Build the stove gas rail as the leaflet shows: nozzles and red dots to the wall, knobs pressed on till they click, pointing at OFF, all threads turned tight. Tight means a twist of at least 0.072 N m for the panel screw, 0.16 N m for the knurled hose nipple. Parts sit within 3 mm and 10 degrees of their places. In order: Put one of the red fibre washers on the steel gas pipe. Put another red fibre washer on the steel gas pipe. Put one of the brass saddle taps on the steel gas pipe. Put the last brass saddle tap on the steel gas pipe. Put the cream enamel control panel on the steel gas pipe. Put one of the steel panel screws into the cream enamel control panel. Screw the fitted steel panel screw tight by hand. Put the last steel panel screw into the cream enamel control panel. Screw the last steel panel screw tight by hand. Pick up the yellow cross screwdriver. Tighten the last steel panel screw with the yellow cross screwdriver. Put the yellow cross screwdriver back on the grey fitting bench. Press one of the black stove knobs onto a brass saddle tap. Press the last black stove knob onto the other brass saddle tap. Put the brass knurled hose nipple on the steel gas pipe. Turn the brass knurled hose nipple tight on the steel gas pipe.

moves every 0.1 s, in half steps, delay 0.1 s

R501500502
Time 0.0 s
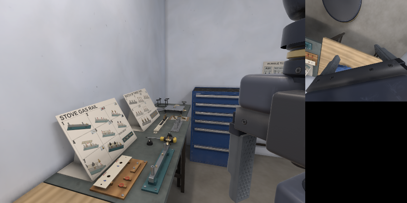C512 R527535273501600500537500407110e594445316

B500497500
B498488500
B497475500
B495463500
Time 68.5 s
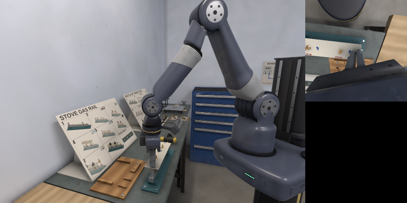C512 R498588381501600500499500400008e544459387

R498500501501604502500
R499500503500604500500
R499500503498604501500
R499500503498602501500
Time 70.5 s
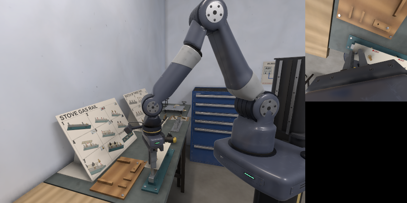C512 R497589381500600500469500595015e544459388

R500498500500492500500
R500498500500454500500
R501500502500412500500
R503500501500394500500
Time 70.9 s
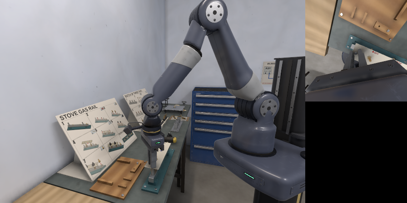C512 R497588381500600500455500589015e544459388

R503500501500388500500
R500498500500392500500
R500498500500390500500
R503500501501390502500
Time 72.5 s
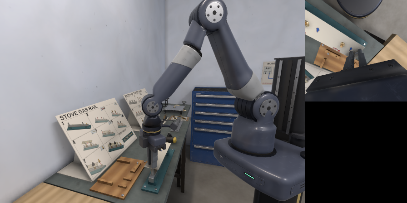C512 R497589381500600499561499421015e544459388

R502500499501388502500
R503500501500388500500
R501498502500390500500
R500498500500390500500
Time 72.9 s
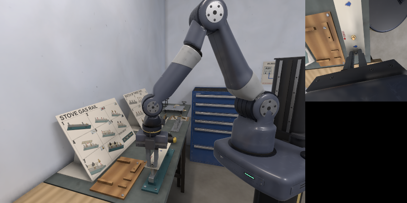C512 R497589381500600500600500492015e544459388

R500500500501390502500
R501500502501390502500
R503500501502390499500
R502498499502390499500
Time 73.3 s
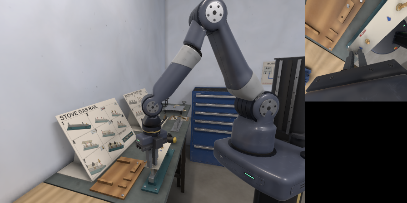C512 R497589381500600500572500569015e544459388

R500498500501398502500
R501500502501438502500
R503500501500478500500
hold
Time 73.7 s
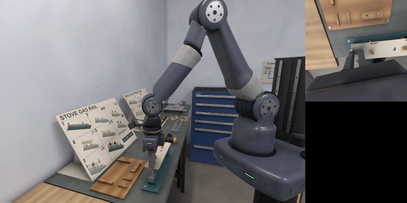C512 R497589381500600500512500599015e544459388

R501498502500500500485
hold
hold
hold
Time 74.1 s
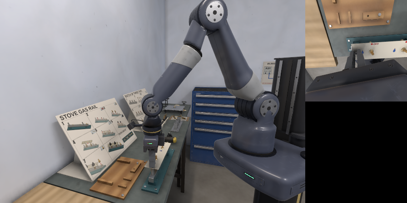C512 R497589381500600500510500600008e544459387

R501500502500508500500
R501500502500548500500
R501500502498588501500
R501500502498606501500
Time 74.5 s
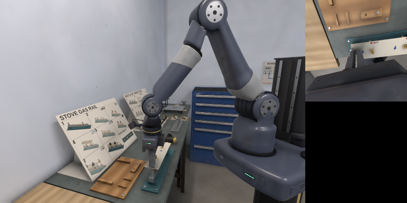C512 R497589381500600500525500597008e544459388

R501500502500610500500
R500500500500610500500
R500498500500610500500
R500498500500610500500
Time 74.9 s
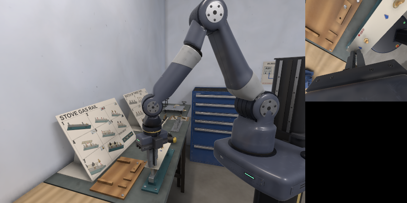C512 R498589381500600500588500548008e544459388

R500498500498610501500
R500498500498612501500
R498498501498612501500
R498498501498610501500
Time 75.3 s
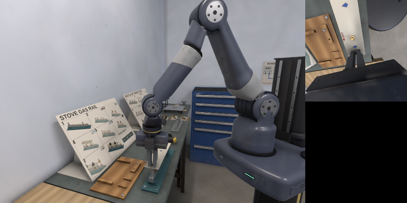C512 R498589381500600500594500466008e544459388

R498498501498608501500
R498498501498612501500
R498498501498610501500
R498498501498610501500
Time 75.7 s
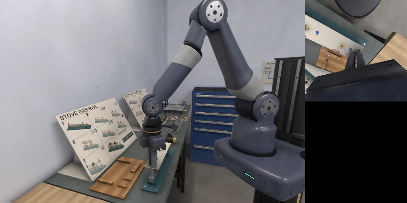C512 R498589381500600500538500407008e544459388

R498498501498610501500
R498498501500608500500
R498498501500610500500
R499498503498612501500
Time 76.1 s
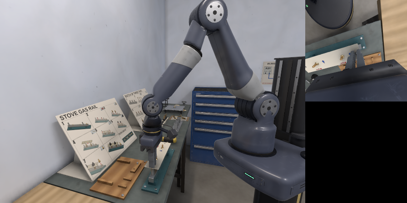C512 R498589381501600500458500409008e544459387

R499498503499610503500
R499498503501608502500
R499498503500610500500
R499498503500610500500
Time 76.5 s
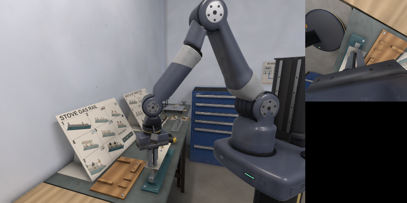C512 R498589381500600500404500472008e544459387

R499498503500610500500
R499498503500610500500
R499498503500612500500
R499498503500612500500
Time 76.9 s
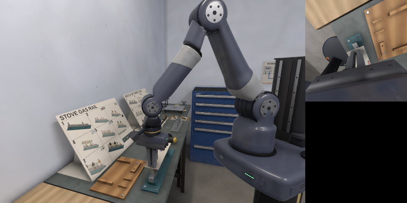C512 R498589381501600500414501552008e544459388

R501498502500602500500
R501498502501564502500
R501498502501524502500
hold
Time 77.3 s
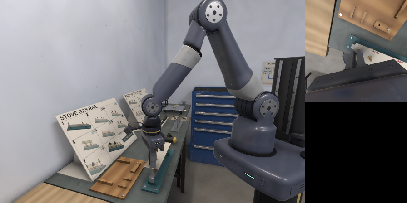C512 R497589381500600500467500595008e544459388

hold
R501498502500498500510
R501498502500500500507
R501498502500500500500
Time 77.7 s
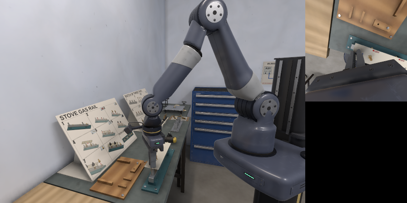C512 R497589381500600500469500595009e544459388

hold
R501500502500492500500
R503500501500454500500
R502498499500412500500
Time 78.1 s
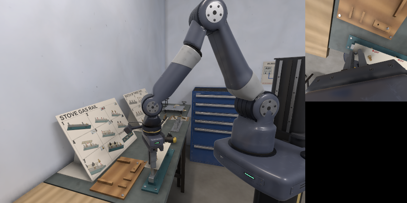C512 R497589381500600500467500594015e544459388

R500498500500394500500
R500500500501390502500
R503500501501388502500
R503498501500388500500
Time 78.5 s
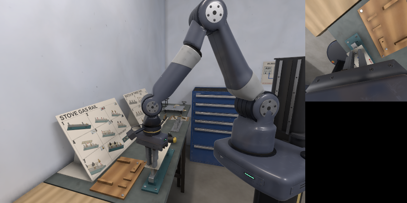C512 R497589381500600500412500548015e544459388

R501498502502390499500
R500500500502390499500
R500500500500388500500
R501498502500390500500
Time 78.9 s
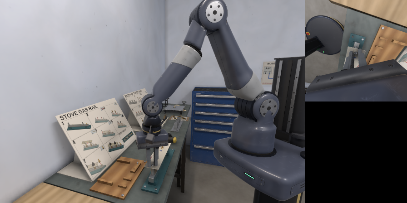C512 R497589381500600500406500466015e544459387

R503498501500390500500
R502500499500390500500
R500500500500388500500
R501500502501388502500
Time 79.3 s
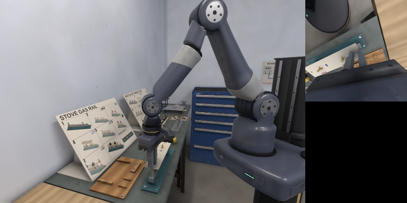C512 R497589381500600500462500408015e544459388

R501498502501390502500
R503498501502392499500
R500498500502390499500
R500500500500390500500
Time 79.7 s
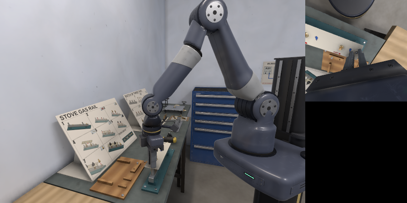C512 R497589381500600500544500410015e544459388

R503500501500390500500
R503500501501388502500
R500498500501390502500
R500498500500392500500
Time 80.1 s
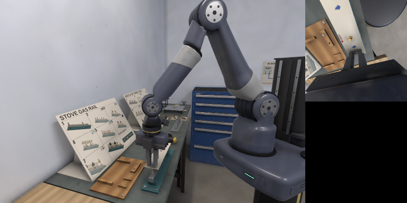C512 R497589381500600500596500473015e544459388

R501498502502392499500
R501500502503388501500
R502500499500390500500
R502500499500390500500
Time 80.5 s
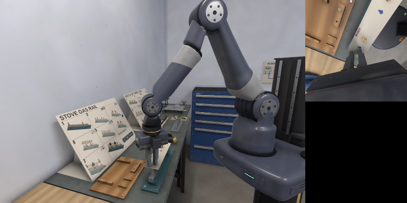C512 R497589381500600500585500552015e544459388

R501498502500388500500
R501498502500398500500
R501500502500436500500
hold
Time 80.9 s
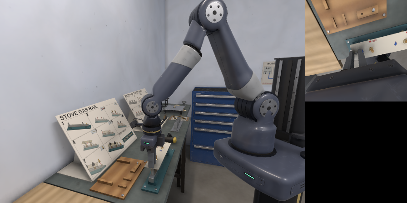C512 R497588381500600500520500598015e544459388

hold
R502498499501500502485
hold
hold
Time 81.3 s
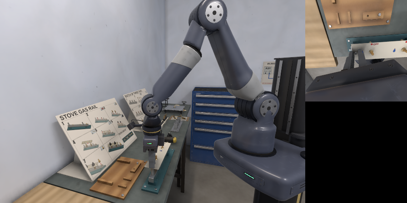C512 R497589381500600500510500599011e544459388

hold
R501498502500508500500
R501498502497546499500
R501498502497588499500
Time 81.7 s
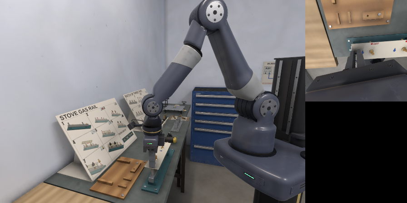C512 R497589381500600500513500599008e544459387

R501498502500608500500
R501498502500608500500
R500498500500610500500
R500498500500612500500
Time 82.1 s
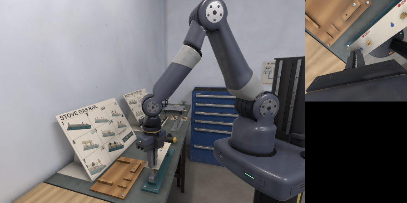C512 R497589381500600500576500565008e544459388

R500498500500612500500
R500498500498610501500
R500498500498608501500
R500498500498610501500
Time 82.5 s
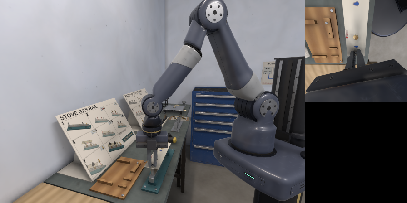C512 R498589381500600500599500487008e544459388

R498498501500610500500
R498498501498610501500
R498498501498610501500
R498498501498612501500
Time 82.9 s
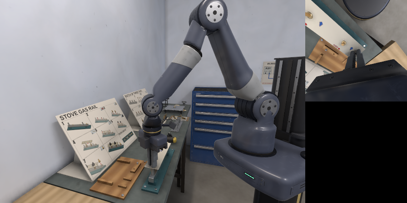C512 R498589381500600500557500418008e544459388

R498498501500612500500
R498498501500610500500
R498498501498612501500
R498498501499610503500
